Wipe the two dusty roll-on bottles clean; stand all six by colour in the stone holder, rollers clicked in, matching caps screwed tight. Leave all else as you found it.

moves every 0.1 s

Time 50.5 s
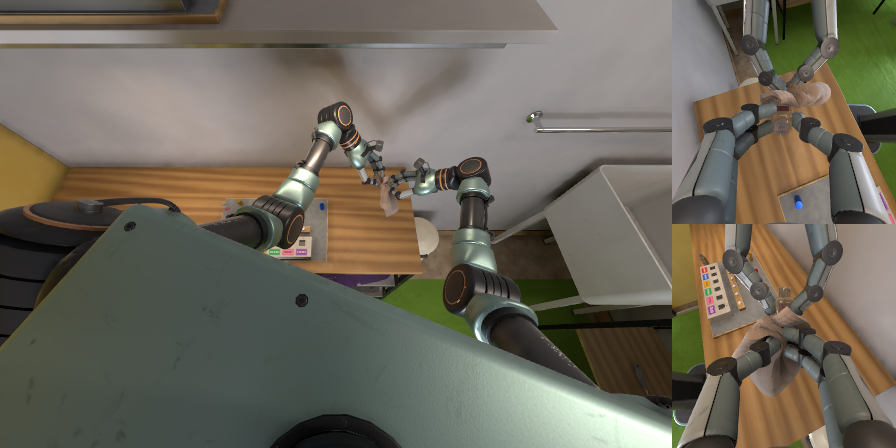C564 R543657360427562529537500593000t500488644i512506646m488506647e563610267 L531654365557579477455507411014t500515645i512484646m488482646e467612305 E522564

R498499500 L499501499533545487500
R502504498 L500501498532545487500
R505506498 L500501498532544487500
R504506498 L501500498532545487500
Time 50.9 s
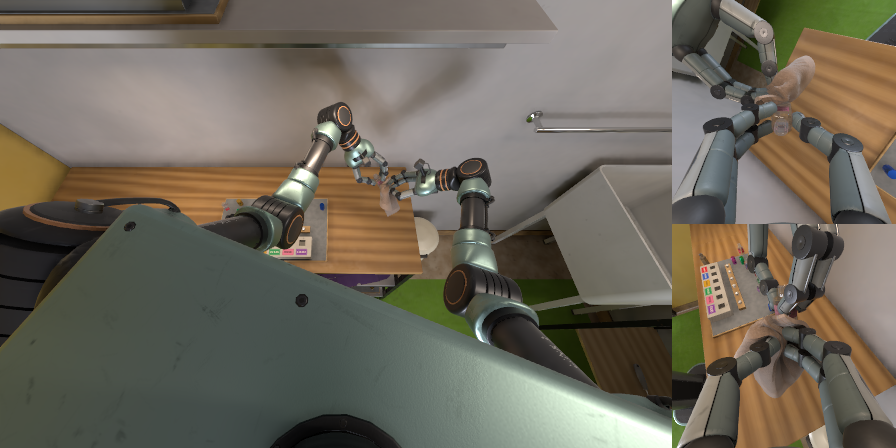C564 R544658360427561529537500593000t500488644i512506646m488506647e564610267 L531654365557579478419550469014t500515645i512484646m488482646e466612305 E522564

R501502499 L500500498533545487500
R497498500 L500499499533545487500
R494495501 L500500499533545486500
R493495501 L500500499533546486500
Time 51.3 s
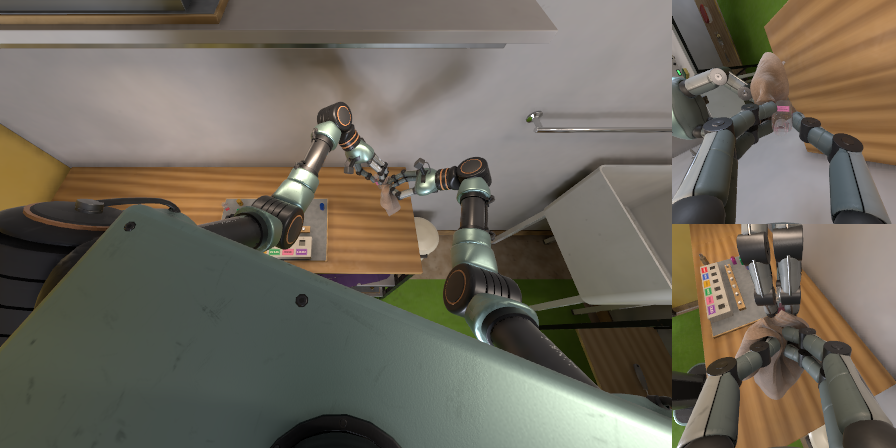C564 R543657360427562529537500593000t500488644i512506646m488506647e564610268 L531654365557579478431561538014t500515645i512485646m488482646e466612305 E522564

R497499500 L500501498533546487500
R501504498 L501500498532544488500
R503506498 L502500497531544487500
R503507498 L502500498529541488500
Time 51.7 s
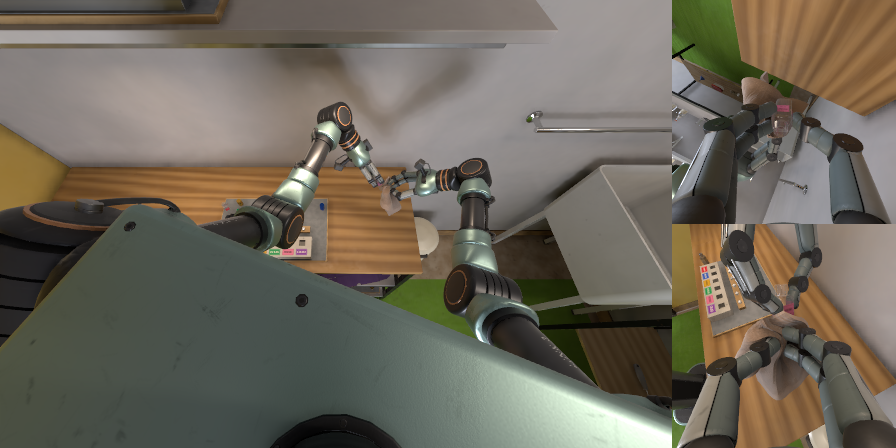C564 R544658360427562529537500593000t500488644i512506646m488506647e564610267 L531654365557579477494531595014t500515645i512485646m488482646e466612305 E522564

R500502499 L501500498513518494500
R496497500 L501500498494491502500
R493495501 L500500498479471508500
R493495501 L500500499471460511500
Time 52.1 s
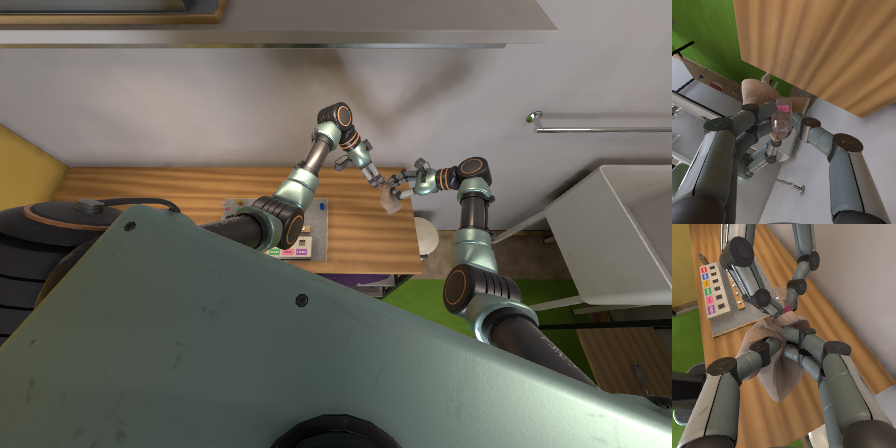C564 R543656360427562529537500593000t500488644i512506646m488506647e564610267 L531654365557579478477542588014t500515645i512485646m488482646e466612305 E522564

R497499500 L501500499467455512500
R500505498 L502500499466454512500
R502508497 L502500499466454513500
R503507497 L501499499467455513500
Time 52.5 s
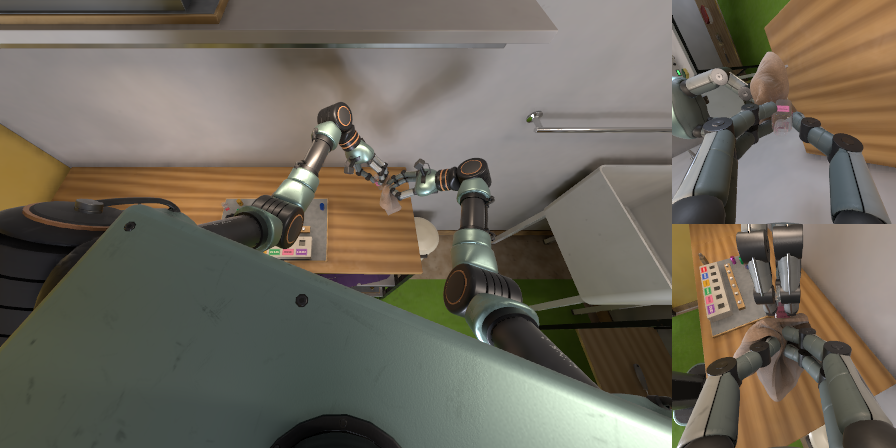C564 R544658360427562529537500593000t500488644i512506646m488506647e564610267 L531654365557579477426561528014t500515645i512485646m488482646e466612305 E522564

R500502498 L500499499467454513500
R496497500 L500500499467454513500
R493495501 L500500499467455512500
R494495501 L500500499467455512500
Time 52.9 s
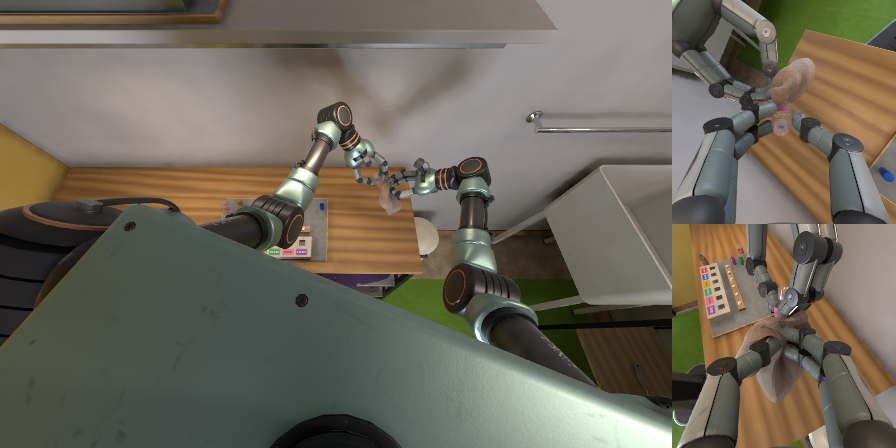C564 R543657360427562529537500593000t500488644i512506646m488506647e563610268 L531654365557579477422544456014t500515645i512485646m488482646e466612305 E522564

R498499499 L500500499468456513500
R502504498 L501501498468455513500
R504507497 L501501498468455513500
R505506497 L500500499470459511500
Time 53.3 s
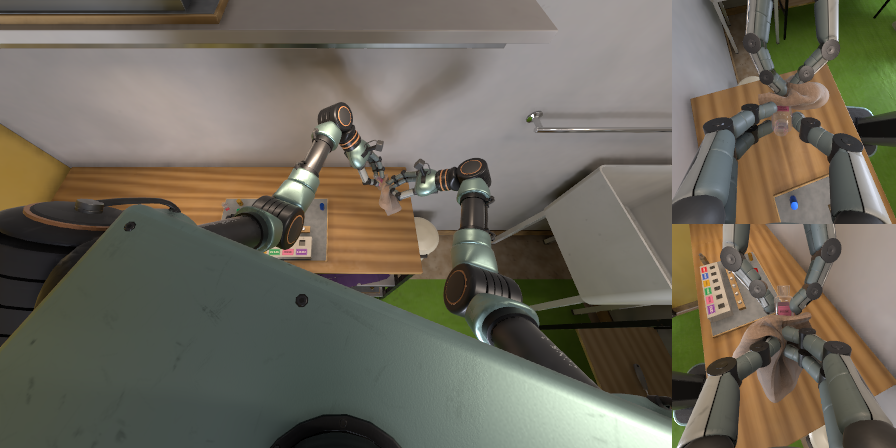C564 R544658360427561529537500593000t500488644i512506646m488506647e564610267 L531654365557579477473492404014t500515645i512484646m488482646e466612305 E522564

R508499495 L499500500481473507500
R512490494 L499500499493490503500
R518483492
R522479490
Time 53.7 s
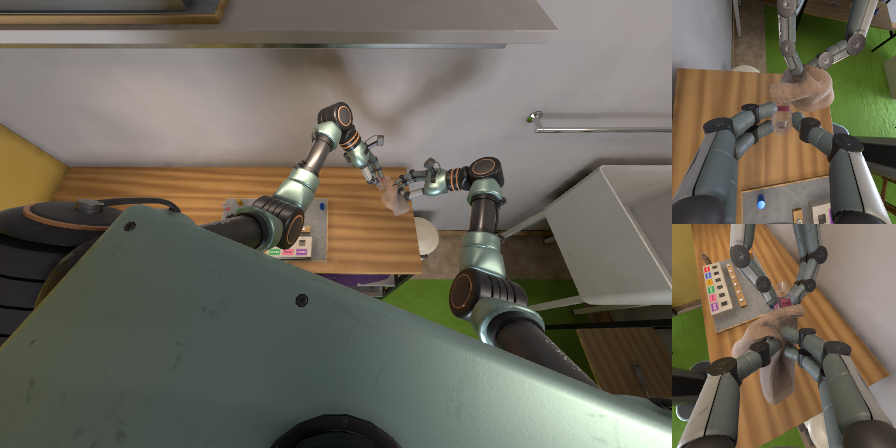C564 R550653357427562529537500593000t500488644i512506646m488506647e567611265 L531654365557579477489480403014t500515645i512484646m488482646e467612305 E522564

R523477489
R521479490
R516484492
R512488494
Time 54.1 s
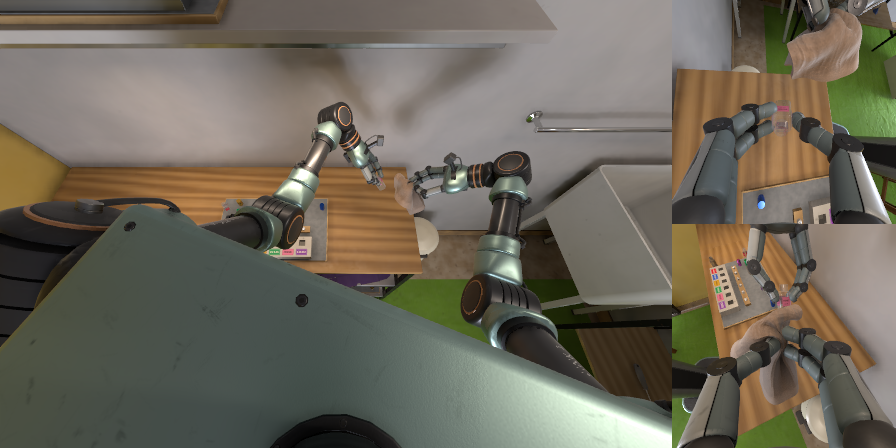C564 R558645354427562529537500593000t500488644i512506646m488506647e572612263 L531654365557579477489480403014t500515645i512484646m488482646e466612305 E522564

R506494497
hold
hold
hold
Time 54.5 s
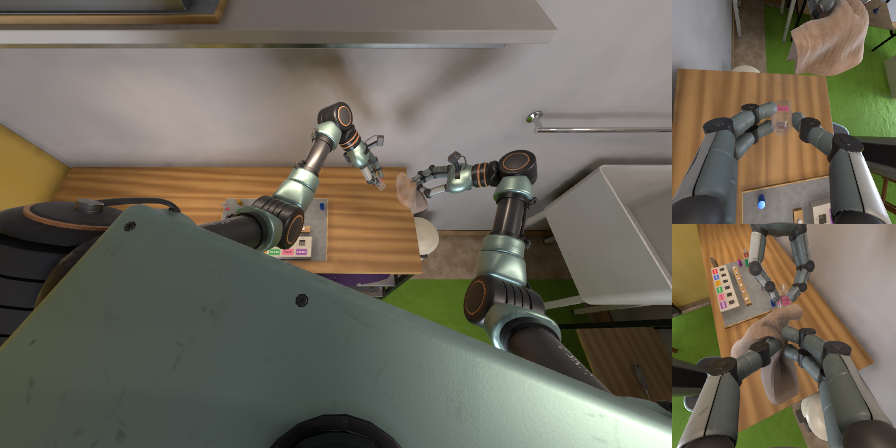C564 R560644354427562529537500593000t500488644i512506646m488506647e573612263 L531654365557579477489480403014t500515645i512484646m488482646e466612305 E522564

hold
hold
hold
hold
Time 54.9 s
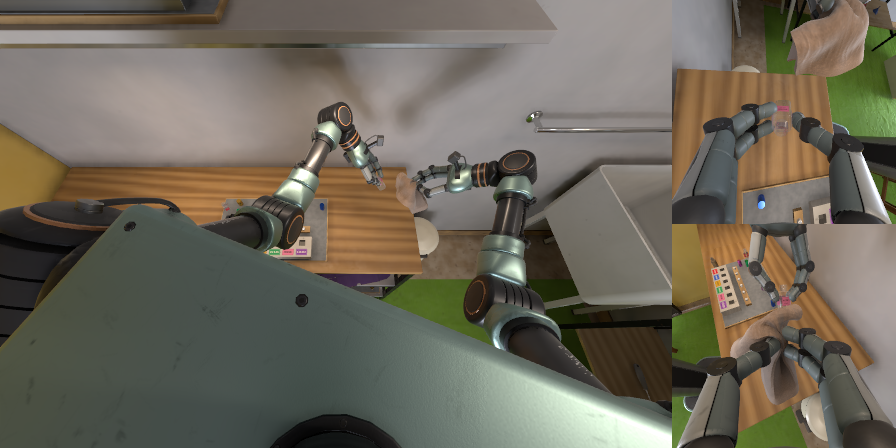C564 R559644354427562529537500593000t500488644i512506646m488506647e573612263 L531654365557579477489480403014t500515645i512484646m488482646e466612305 E522564

hold
hold
hold
hold
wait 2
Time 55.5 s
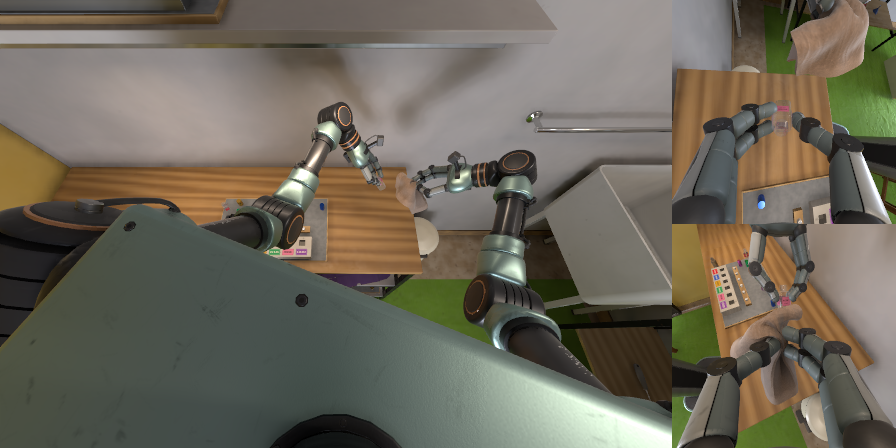C564 R559643354427562529537500593000t500488644i512506646m488506647e573612263 L531654365557579477489480403014t500515645i512484646m488482646e466612305 E522564

L493503496501500501500
L486507493501500503500
L476512488502500505500
L469514485503500507500
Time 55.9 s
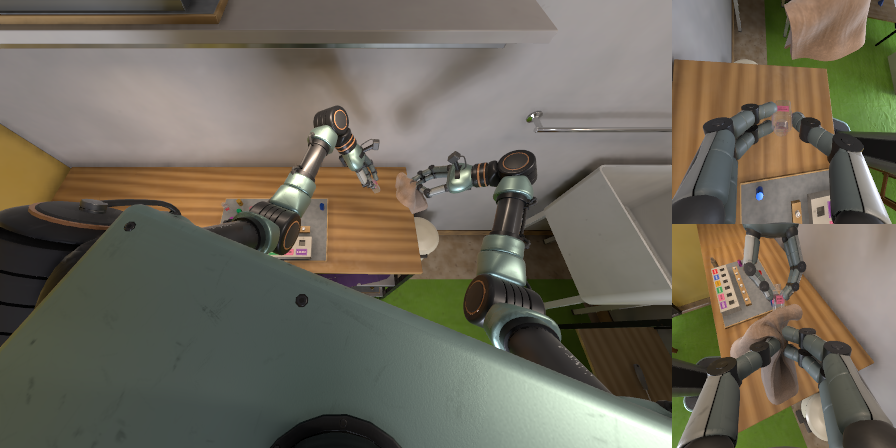C564 R559644354427561529537500593000t500488644i512506646m488506647e573612263 L527656363555581478489481402014t500515645i512484646m488482646e463615302 E522564

L462518481504500509500
L458520479504500510500
L456521478504501510500
L456521478504501511500
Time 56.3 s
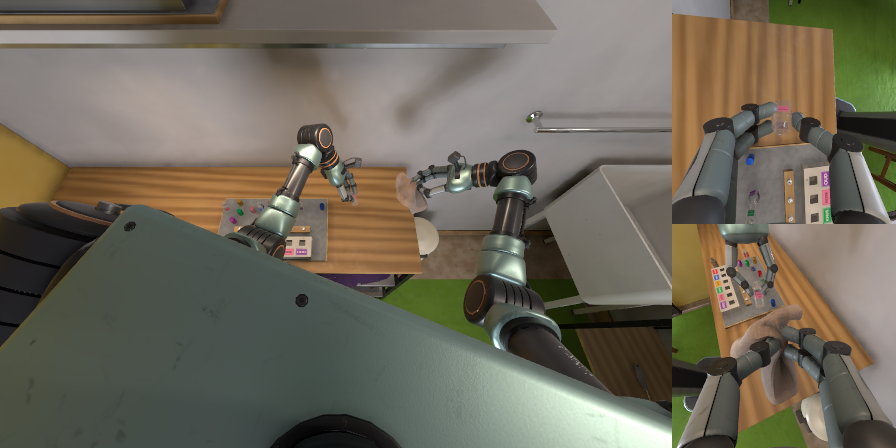C564 R559643354427561529537500593000t500488644i512506646m488506647e573612263 L508664355542589484492486401014t500515645i512484646m488482646e454622290 E522564

L456521478504500511500
L455521478504500510500
L455522478504500510500
L457521479504500511500
